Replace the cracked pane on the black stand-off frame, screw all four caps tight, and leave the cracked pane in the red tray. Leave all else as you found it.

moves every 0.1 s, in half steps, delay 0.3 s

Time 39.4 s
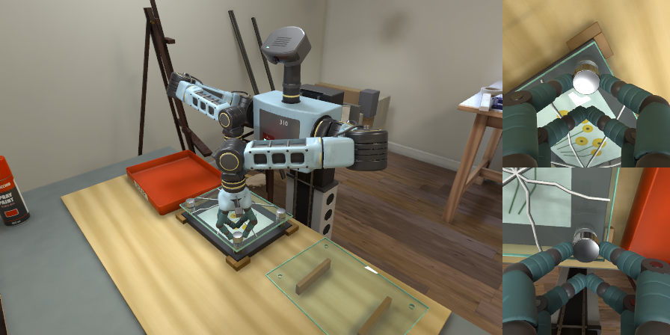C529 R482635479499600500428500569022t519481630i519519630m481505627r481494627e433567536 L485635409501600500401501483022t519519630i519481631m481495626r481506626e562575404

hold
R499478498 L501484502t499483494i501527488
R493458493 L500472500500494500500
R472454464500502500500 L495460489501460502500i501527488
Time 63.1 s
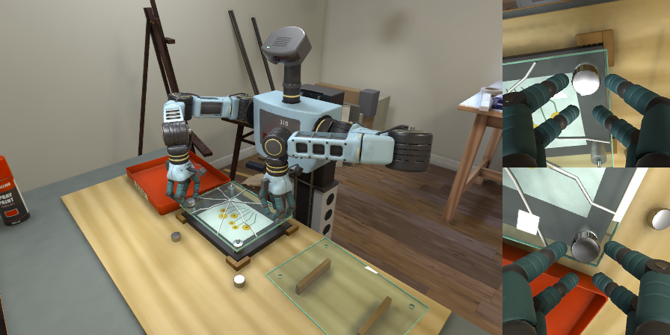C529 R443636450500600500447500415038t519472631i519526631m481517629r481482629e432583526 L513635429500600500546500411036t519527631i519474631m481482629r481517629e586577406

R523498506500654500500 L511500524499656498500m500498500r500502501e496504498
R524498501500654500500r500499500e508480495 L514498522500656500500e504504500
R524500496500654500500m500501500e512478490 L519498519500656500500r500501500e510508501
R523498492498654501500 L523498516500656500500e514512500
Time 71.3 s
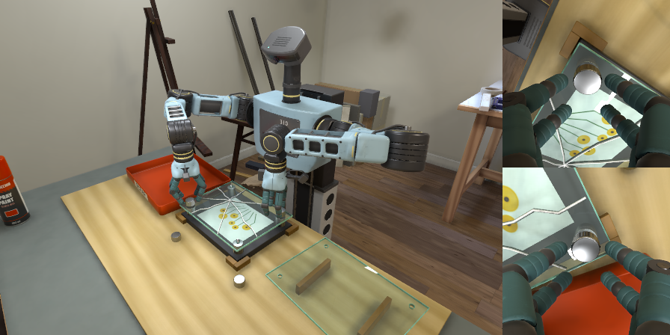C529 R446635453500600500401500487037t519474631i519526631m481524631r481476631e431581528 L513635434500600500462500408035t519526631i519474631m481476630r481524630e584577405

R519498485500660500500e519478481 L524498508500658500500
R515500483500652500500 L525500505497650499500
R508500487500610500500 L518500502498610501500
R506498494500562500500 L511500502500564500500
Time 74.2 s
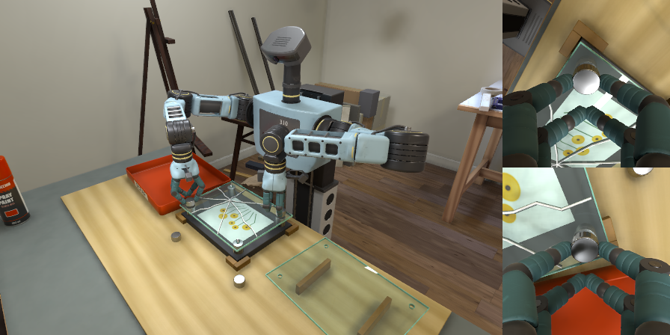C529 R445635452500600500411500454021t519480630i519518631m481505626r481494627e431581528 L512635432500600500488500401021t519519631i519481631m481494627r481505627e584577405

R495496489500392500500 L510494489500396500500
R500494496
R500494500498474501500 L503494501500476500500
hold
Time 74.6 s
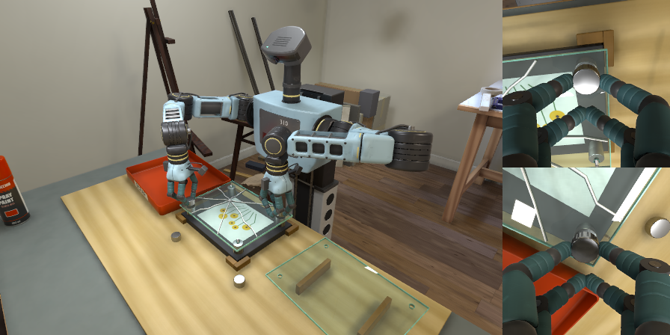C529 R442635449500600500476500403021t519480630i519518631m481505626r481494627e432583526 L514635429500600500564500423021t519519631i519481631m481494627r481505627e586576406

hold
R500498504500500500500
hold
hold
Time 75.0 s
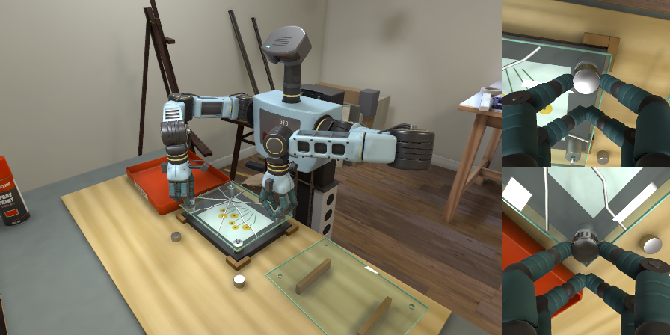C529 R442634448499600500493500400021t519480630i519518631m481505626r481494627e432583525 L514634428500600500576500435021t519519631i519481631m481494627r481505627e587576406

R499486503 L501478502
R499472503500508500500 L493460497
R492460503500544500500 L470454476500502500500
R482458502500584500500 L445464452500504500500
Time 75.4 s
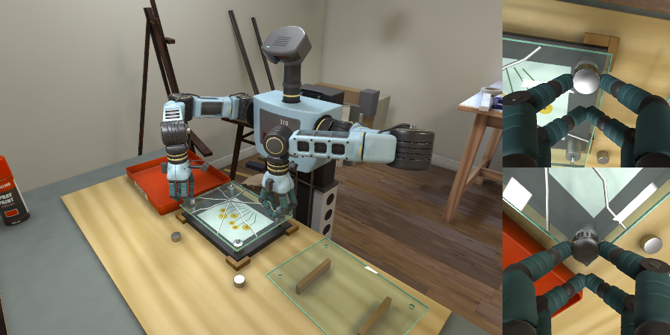C529 R442634448499600500493500400021t519480630i519518631m481505626r481494627e432583525 L514634428500600500576500435021t519519631i519481631m481494627r481505627e587576406

R467468493500616500500 L425478432500506500500
R453482483500632500500 L410490420498508501500e427476497
R447492473500638500500 L405496416498508501500
R447498470498640501500 L403498413498508501500
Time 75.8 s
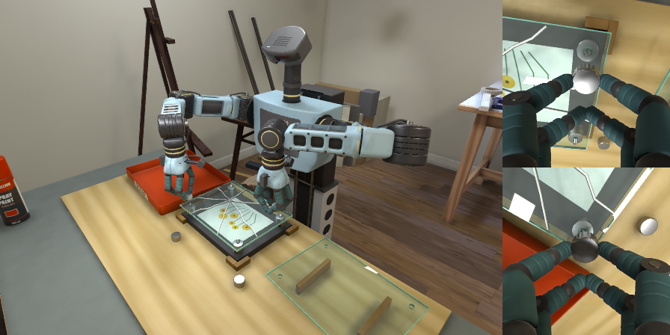C529 R441629448499600500466500406021t519480630i519518631m481505626r481494627e433581524 L509628423500600500575500434021t519519631i519481631m481494627r481505627e584574406

R456512469498640501500e525500462 L405498412498508501500
R467528471498640501500 L406498413498508501500
R486544478498640501500 L404500414497508502500
R503558486498640501500 L408506417497508502500
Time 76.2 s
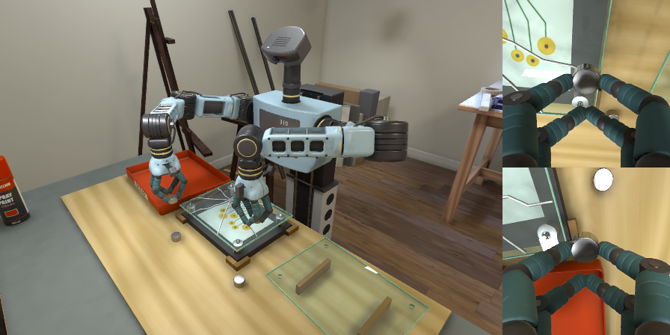C529 R432628443500600501410500456021t519480630i519518631m481505626r481494627e436580520 L494627409501600501572500431021t519519631i519481631m481494627r481505627e572571405

R513566491499640503500 L423528433497510502500
R517568494500632500500 L445556452
R514562496500596500500 L468580473498506501500
R511554498500556500500 L485592488
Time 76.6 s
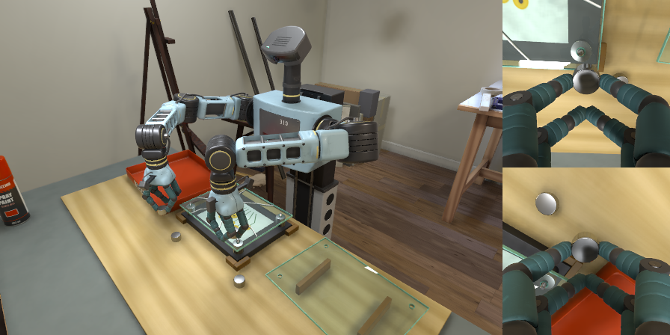C529 R430635439500600500405500532021t519480630i519518631m481505626r481494627e439582516 L479628395501600501569500427021t519519631i519481631m481494627r481505627e556571406

R506544501 L495586496
R502532503 L500574500
R500524504 L502554503
R500516504 L502536503
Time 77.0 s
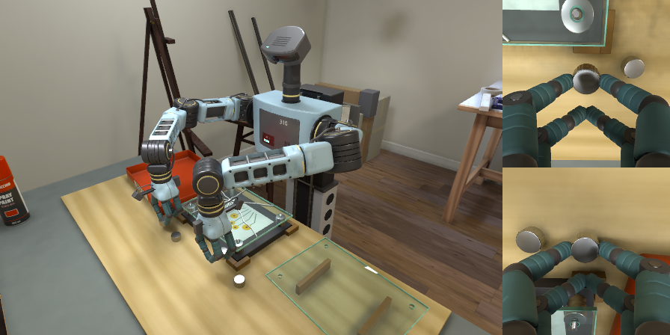C529 R432645438500600501433500574021t519480630i519518631m481505626r481494627e439586515 L473640390501600500567500425021t519519631i519481631m481494627r481505627e548577407

hold
Li499527488
L502502503
hold
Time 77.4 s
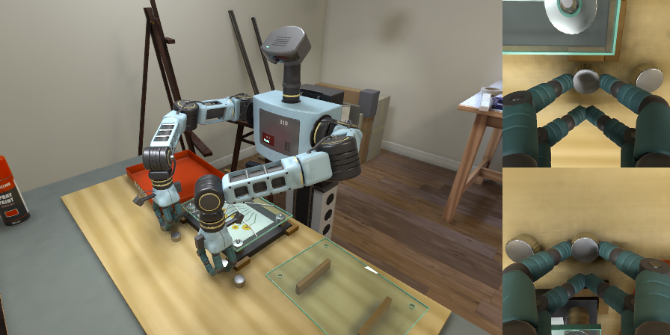C529 R432649438500600501434500575021t519480630i519518631m481505626r481494627e438588515 L473649390501600500566500425021t519519631i519481631m481494627r481505627e547581406

hold
Rt500513496i501480492m500491495r500510495 Lt500487496i499521492m500509496r500491496
Rt500504499i500493498m500497499r500503499 L499496503t500495499i500507498m500503499r500497499
R502494503t500499500i500501500m500501500r500499500 L499494503t500501500i500499500m500499500r500501500
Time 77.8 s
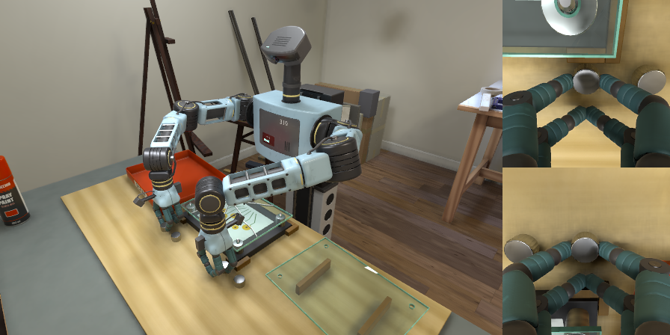C529 R432650438500600501434500575022t519480630i519518631m481505626r481494627e438588515 L473650390500600500566500425021t519519631i519481631m481494627r481505627e547581406

R502486503t500497500i500503500m500503500r500497500 L501486502t500503500i500497500m500497500r500503500
R502456503t500495500i500505500m500505500r500495500 L502456503t500505500i500495500m500495500r500505500
R502422503t500482500i500517499m500524503r500478502 L503422505t500517500i500483500m500478503r500522503
R504398507t500472501i500527500m500537505r500465504 L505400508t500527500i500473500m500465504r500535504e505458511
R510396512t500468500i500533500m500544504r500458503 L509396513500508500500t500532500i500467500m500457504r500543504
R525420520497500499500t499480500i500524500r500468501 L513420527502544503500t500522499i500477499m500467501r500533501
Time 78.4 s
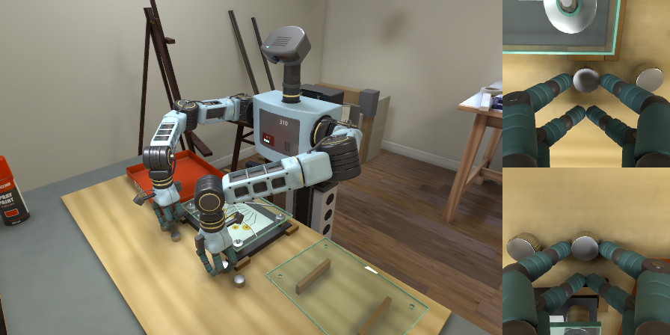C529 R432648438500600501434500575028t519477631i519521631m481508627r481491627e438587515 L473647389501600500566500425028t519522631i519478631m481491627r481508627e547580406

R537448528495500496500m500519499 L517448541503586505500t500511499
R545474533494500494500r500491499 L522474552504618507500i500495499m500491499r500509499
R549488535493500493500m500504500 L527486556503632508500
R550496537493500493500m500502500e478490540 L530492557502638511500
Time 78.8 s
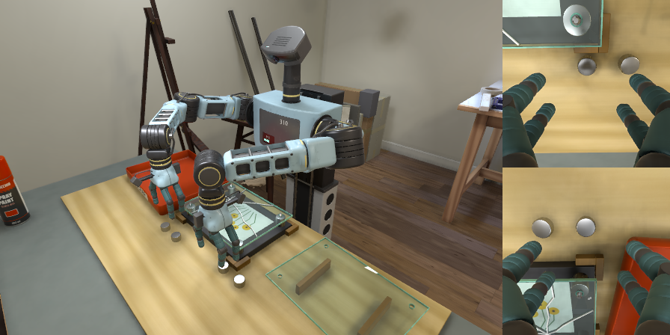C529 R433632439500600500434500575091t519445631i519552632m481548632r481452632e439580516 L474632391500600500561500421090t519554632i519448632m481452632r481548632e550574407

R548498538493500493500 L533494558502638511500e541510490
R548500538493498493500 L537496557500640512500e546512490
R550500537493498493500 L543496555499640513500e546514490
R549500535493500493500 L546498553498640516500e550520489
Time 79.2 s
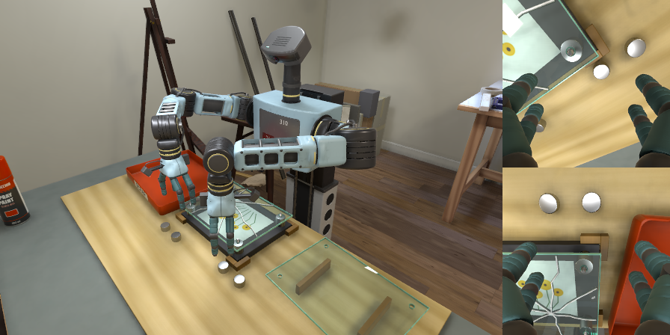C529 R441629444503600496434505575098t518443631i519557631m481557632r481443631e435578523 L478629399496600503497503400098t519557631i519443631m481443631r481556631e556575405

R549500535494500494500 L549498549496640517500e551522491
R549498535496500493500 L551498546495638518500e553518494
R549498535495500492500 L552500540495638518500
R549498535493500493500 L553500537494638520500
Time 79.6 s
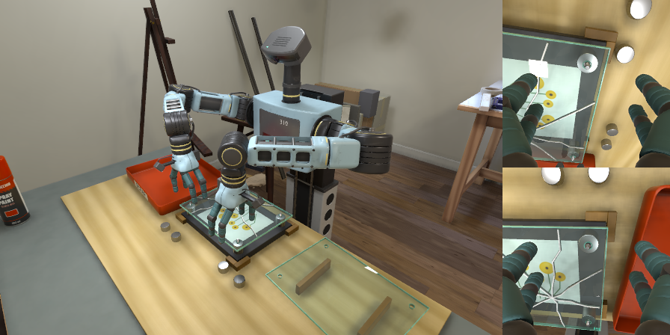C529 R449629450506599492434511574098t518443631i519557631m481557632r481443631e432576530 L484628408493599507427500431098t519557631i519443631m481443631r481557631e565577403

R549500535493500493500 L552502533493640522500r500501500
R549500535493500493500 L553502530491638523500
R548502533494500494500 L550504525489632524500
R533500526 L536504519492596517500
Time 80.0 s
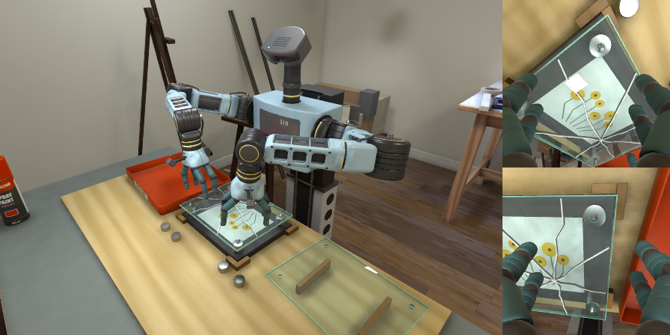C529 R457629455510599488435516574098t518443631i519557631m481557632r481443631e429576535 L492628415489599511401489502098t519557631i519443631m481443631r481557631e574580403

R520500516
hold
hold
hold
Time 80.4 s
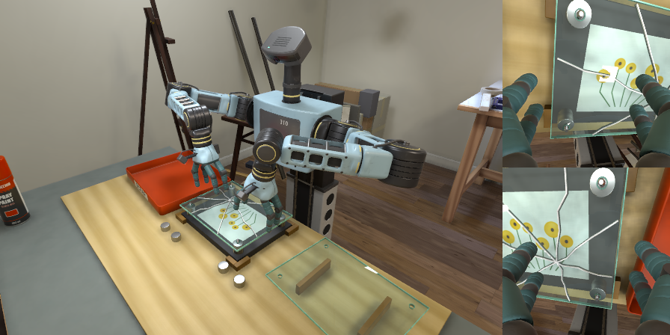C529 R464629460513598484435520573098t518443631i519557631m481557632r481443631e428577539 L500629419486598515428480567098t519557631i519443631m481443631r481558631e583585403

hold
R501514502499498498500 L499514506
R502530499 L497528507e494500499
R501538497 L497536507502500499500
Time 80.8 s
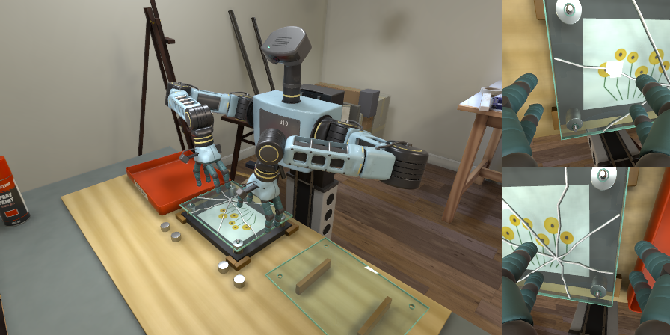C529 R465629460513598484435520573098t518443631i519557631m481557632r481443631e428577540 L500629420486598515435479573098t519557631i519443631m481443631r481558631e584585403

R500536500 L498534504
R501530502 L500530504
R501526502500500500500 L500526504
R508518497 L497518509
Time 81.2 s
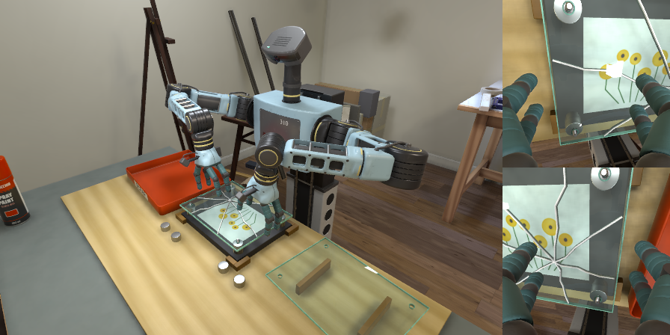C529 R465633460514598484435521573098t518443631i519557631m481557632r481443631e427578539 L500633420486598516435479573098t519557631i519443631m481443631r481558631e583586403

R511510491 L492510513
R513504487 L488504518
R513500487 L488500518
R511500491 L489498516
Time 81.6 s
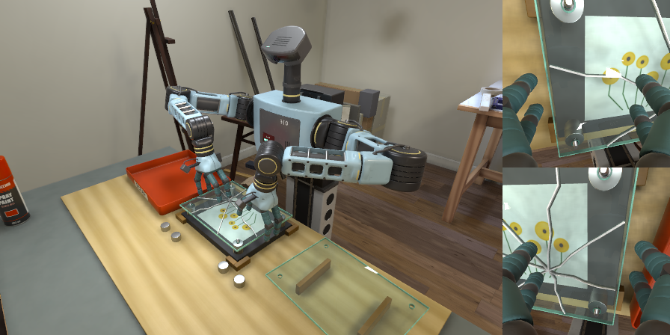C529 R465637459514598484435521573098t518443631i519557631m481557632r481443631e427580539 L500637420486598516435479573098t519557631i519443631m481443631r481558631e583587403

R508498495 L492498513
R508498495m500499500 L495498510
L494498509i500503501
R506498498i500496501m500496501 Li500505501m500505501
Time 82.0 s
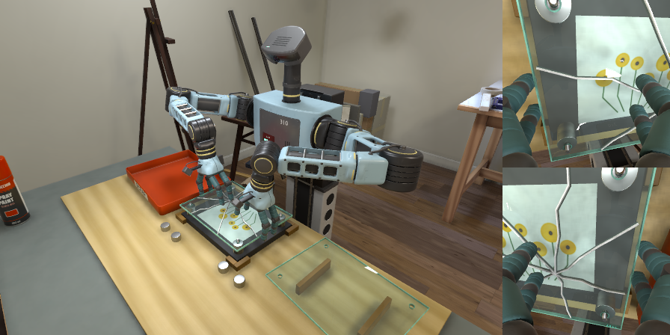C529 R467638457514598485435521573099t518443631i519558631m481558631r481443631e428580536 L498638423486598516435479573099t519557631i519441631m481441631r481558631e581586402

R504496500i500494501m500494501 L497496507i500506502
R504494500i500492502m500493502 L499494506i500508502m500508502
R503490501i500491502m500491502 L499490506i500509502m500509502
R503488501i500490502m500490502 L499488506i500510502m500510502
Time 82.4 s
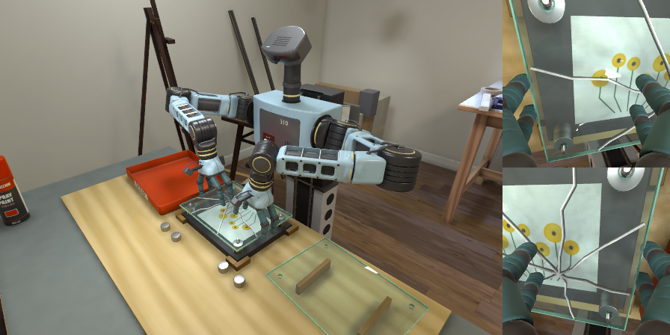C529 R468638456514598485435521573103t518443631i519562630m481562630r481443631e428580535 L497638423487598516435479573103t519557631i519438630m481438630r481558631e580586402

R503484501i500489502m500489502 L499484506i500511502m500511502
R503480501m500489502 L499480506i500511503m500511503
R504476500i500488503m500488503 L499476506i500512503m500512503
R504466500i500488503m500488503 L499466506i500513503m500513503
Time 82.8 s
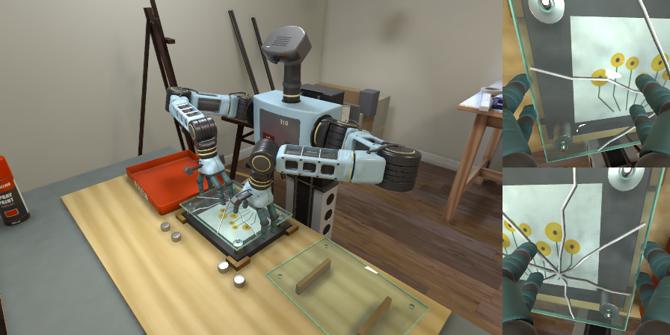C529 R468637456514598485435521573103t518443631i519562630m481562630r481443631e429580535 L497637423487598516435479573103t519557631i519438630m481438630r481558631e580586402

R504454500i500487503m500487503 L497454507
R504446500i500487503m500487503 L498446508i500514503m500514503
R504446500i500486503m500486503 L498446508m500515503
R504460500i500485503 L497460507i500515503
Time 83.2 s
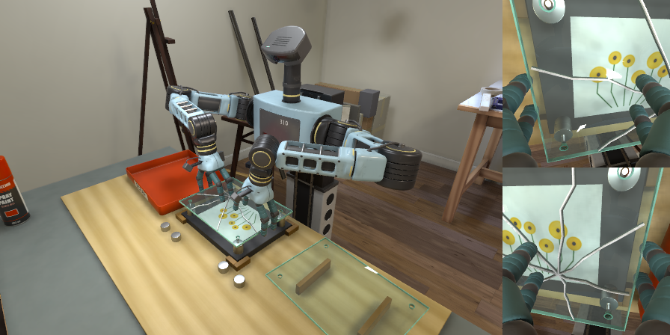C529 R467634456514598485435521573102t518443631i519561630m481561630r481443631e429578535 L497634423487598516435479573102t519557631i519439630m481439630r481558631e580585402

Rm500485503 Li500516503m500516503
Ri500485503m500485503 Li500516503m500516503
Ri500484503m500484503 Li500517503m500517503
Lm500517503
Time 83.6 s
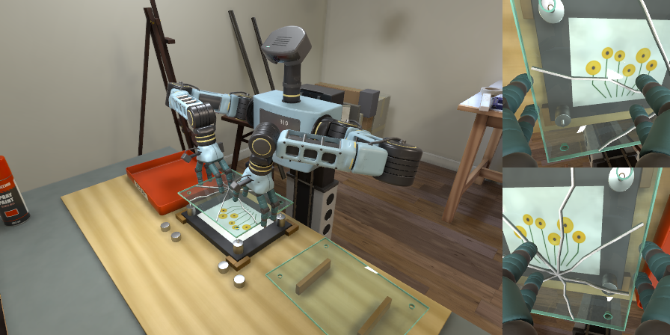C529 R467626457513598485435520573101t518443631i519560630m481560630r481443631e430576535 L497626423487598516435480573101t519557631i519439630m481439630r481558631e579583402

Ri500483504m500483503 Li500518503m500518503
B500499500
Ri500482503m500483503 Li500518503m500519503 B500497500
Ri500482503m500482503 Li500519503 B500494500
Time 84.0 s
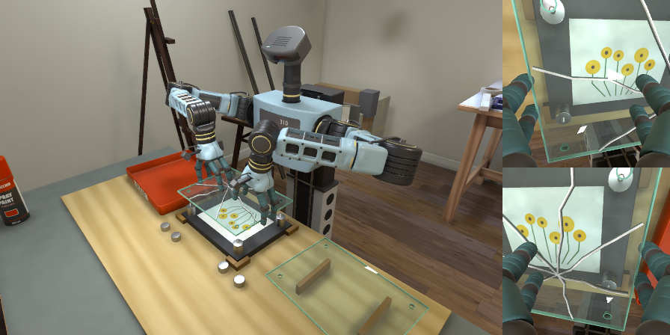C529 R467625457514598485435520573101t518443631i519560630m481560630r481443631e430575535 L497625423487598516435480573101t519557631i519440630m481440630r481558631e579583403

Ri500481503 Lm500519503 B500493500
Rm500482503 Li500519503m500520503 B500494500
Rm500481503 Li500520503
Ri500480503 L498498508
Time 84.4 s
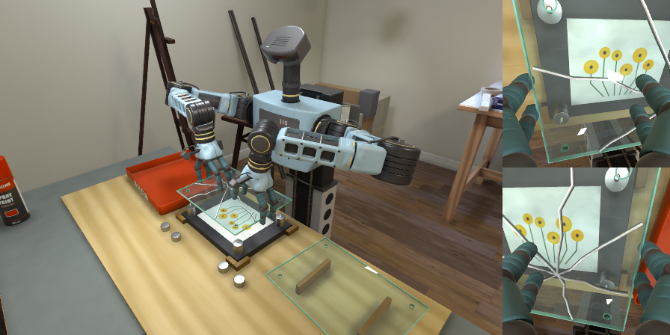C529 R466625458513598485435520573101t518443631i519559631m481559631r481443631e429575536 L496625424487598516435480573100t519557631i519441631m481441631r481558631e578583404

Li500520503m500520503
Rm500480503
Ri500479502 Li500521503m500521502
hold
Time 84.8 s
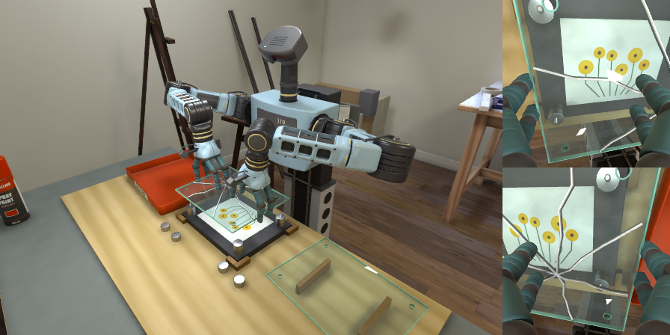C529 R465625459514598485435520573100t518443631i519559631m481559631r481443631e428575538 L495625425487598515435480573100t519557631i519441631m481441631r481558631e577583405

Ri500479502m500479503
Ri500479502 Lm500521502
Rm500479503 Li500521502
Ri500478502m500479503
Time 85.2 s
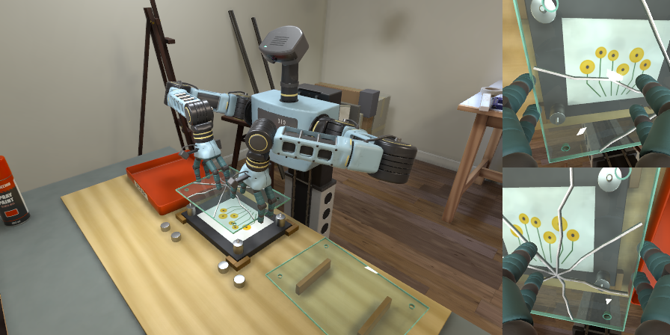C529 R465625459513598485435520573100t518443631i519559631m481559631r481443631e428575538 L495625425487598515435480573099t519557631i519441631m481442631r481558631e577583405

Li500522502m500522502
Rm500478503 Lm500522503
Ri500478503
hold
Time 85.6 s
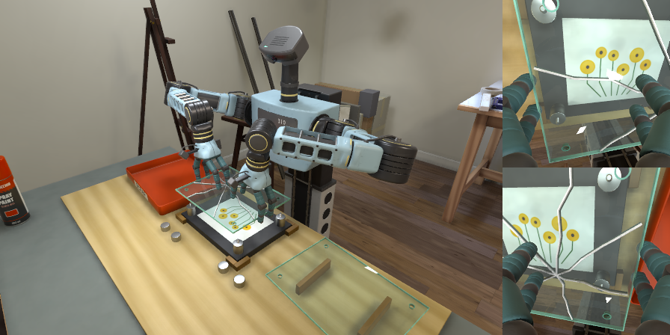C529 R465625459513598485435520573099t518443631i519558631m481559631r481443631e428575538 L496625425487598515435480573099t519557631i519442631m481442631r481558631e577583405

R502498503 L489498516
R488498522i500477503m500478503 L474498533501502502500
R467498545498502497500 L453498557
R447500570m500478503 L432498580501504502500m500522503
R432500587499504498500m500478502 L415496598
R423500598m500478502 L408496608502504503500
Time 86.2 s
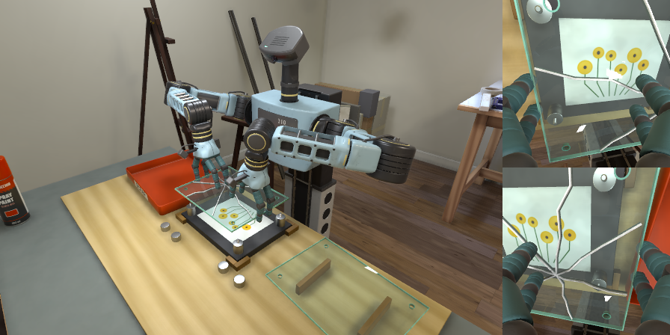C529 R464625461513598485435520573099t518443631i519558631m481558631r481443631e427575539 L494625426487598515435480573098t519557631i519442631m481442631r481558631e576582405

R419500603 L404496612i500521503e379472523
R415500605499502498500 L401498616503504505500e377470534
R416502607 L401498616e373478544
R416502607499502498500 L402498618502504503500e376480554
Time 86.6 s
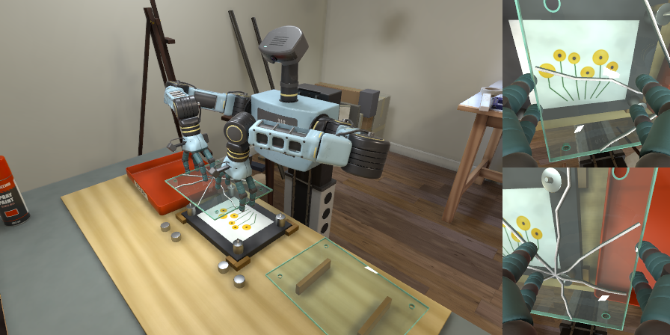C529 R451625475513598485436520575098t518443631i519557631m481557631r481443631e423578554 L481624440488598515436481575098t519557631i519443631m481443631r481558631e562579405

R416502607499502498500 L402498618502504503500e378488562
R416500607499502498500m500480502 L401496616
R416500607500502500500i500480502 L401498616503504505500
R417502604500502500500 L403498615
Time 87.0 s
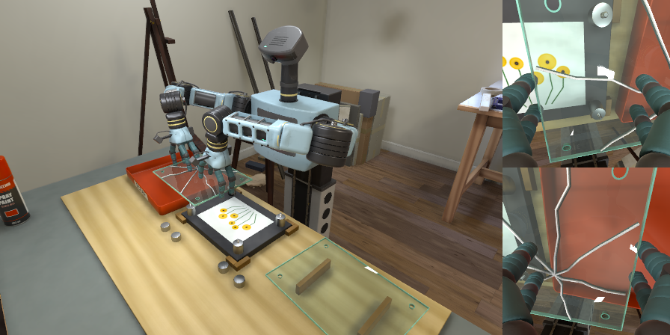C529 R436625492513598484438521575097t518443631i519556631m481556631r481443631e423583574 L466624456489598515437481576098t519557631i519443631m481443631r481558631e542575411

R421504599500502500500 L408500612503504505500
R431508588499502498500m500481502 L418504601i500519502m500520502
R442514576500502500500 L429512589
R453520564500504500500i500481502 L439518575503504505500m500519502
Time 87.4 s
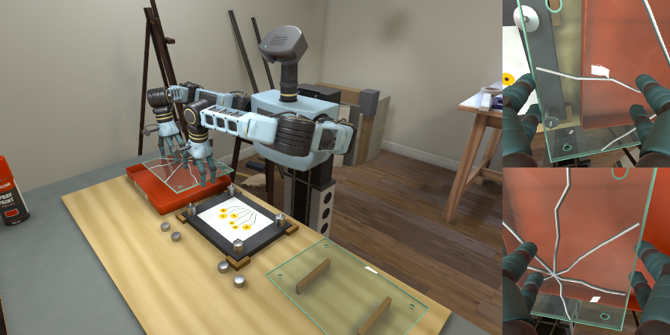C529 R421626510513598484439521576097t518443631i519556631m481556631r481443631e428588590 L450624473489598515439481577097t519557631i519444632m481444632r481558631e524573423

R465520549m500482502 L453518559
R481514529 L469512541i500518502
hold
Ri500482502 Lm500518502
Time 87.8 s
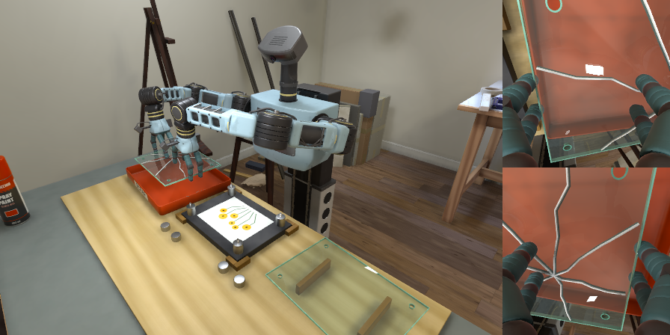C529 R410628523513598484440521578097t518443631i519556631m481556631r481443631e433591599 L439626486489598516440481578097t519557631i519444632m481444632r481558631e512575436

Rm500483502
Li500517502
Ri500483502 L498500508m500517502
R503508505 L492512517
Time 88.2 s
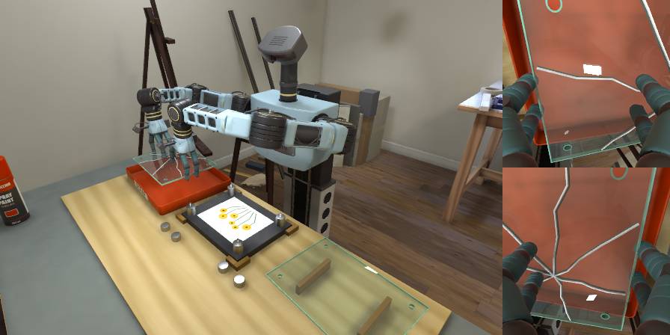C529 R408630526513598484441520578097t518443631i519556631m481556631r481443631e435592602 L436628489488598516441480578097t519557631i519444632m481444632r481558631e509576440

R497520514m500484502 L487530528i500516502
R495532518 L485544531
R496538517i500484502 L485552529501502502500m500516502
R501544509 L490554521
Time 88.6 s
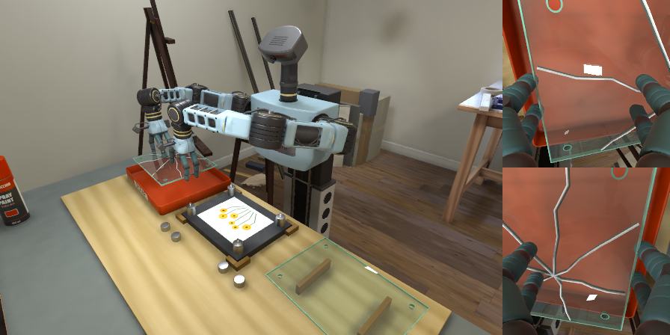C529 R407631527513598484441520578097t518443631i519556631m481556631r481443631e435592602 L436629489488598516441480578097t519557631i519444632m481444632r481558631e509577441

R506548501497500499500 L495554515i500515502
R508548495m500485502 L499550510
R510546493i500485502 L501546509
R508538495 L498538508m500515501
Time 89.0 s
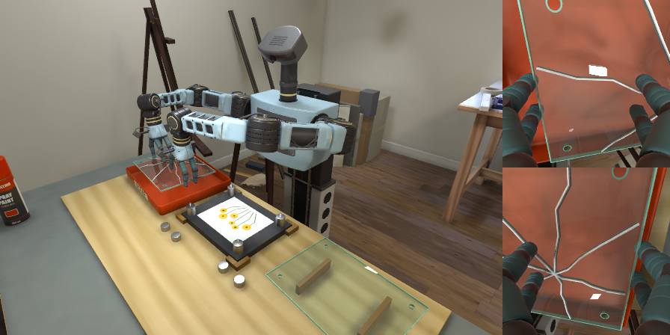C529 R405637530513598484441520578097t518443631i519556631m481556631r481443631e437594604 L433637493488598515441481579097t519557631i519444632m481444632r481558631e506581444

R508530495 L499530510i500514501
R508520495m500486502 L499520510
hold
Li500515502
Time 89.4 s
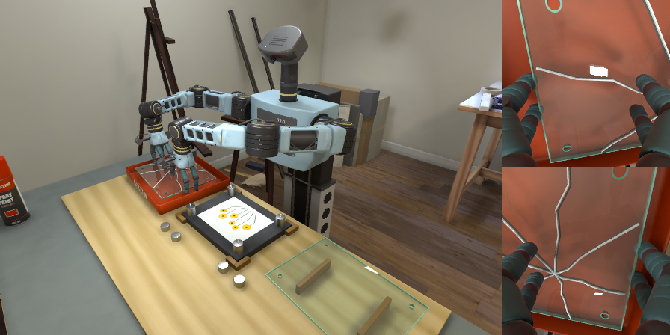C529 R405644530513598484441520578097t518443631i519556631m481556631r481443631e437595605 L433644493488598516441481579097t519557631i519444631m481443631r481558631e505584444

Ri500486503m500486503
Rm500487503
Lm500515502
Ri500485502 Lm500515503
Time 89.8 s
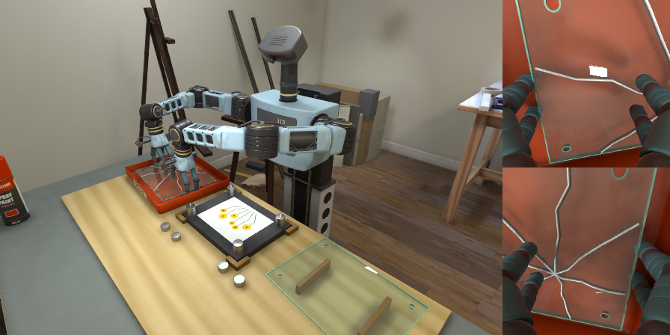C529 R405646530513598484441521578098t518443631i519557631m481556631r481443631e437595605 L433646493488598516441481579098t519557631i519443631m481443631r481558631e505585444

R509498492 L500496504
R513498487 L504496500i500514503
R515498483m500486502 L508496495
R517498479 L509496492
R517498479 L509496492
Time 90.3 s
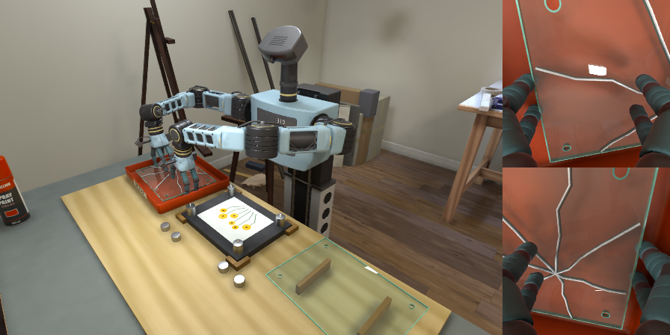C529 R406646530513598484441521578098t518443631i519557631m481557632r481443631e437595605 L433646493488598516441480579098t519557631i519443631m481443631r481558631e505585444

Rm500486501
L503498501
R509498492 L500498504
hold
